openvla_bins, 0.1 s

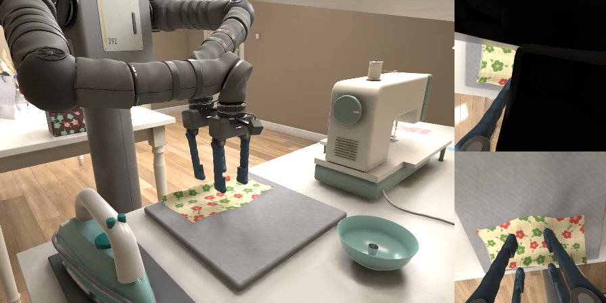R 11 72 738, 1 94 33, -76 23 -61, 54. L -43 48 797, 12 97 21, -76 23 -61, 54. Camera 386, -1 -94 -34

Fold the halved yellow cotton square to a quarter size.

127 135 132 128 129 128 111 128 134 132 128 130 129 111
